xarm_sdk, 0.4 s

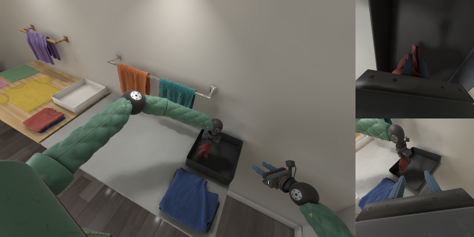R 716 -393 326, 61 61 -50, 71 -71 0, 50. L 885 -122 92, 0 0 -100, 0 -100 0, 13. Base. Camera 150 -167 1011, 66 26 -70, 45 -89 9
right.set_servo_cartesian([716.0, -392.7, 325.6, -179.8, -59.9, 44.7])
right.set_gripper_position(386)
left.set_servo_cartesian([885.4, -122.0, 92.3, -179.9, 0.1, 0.0])
left.set_gripper_position(97)
base.move(0.0, 0.0, 0.0)

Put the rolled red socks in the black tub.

right.set_servo_cartesian([715.8, -392.6, 325.8, -179.8, -59.9, 44.7])
left.set_servo_cartesian([885.3, -121.4, 84.5, -179.9, 0.1, -0.2])
left.set_gripper_position(68)
base.move(0.0, -0.1, 0.0)
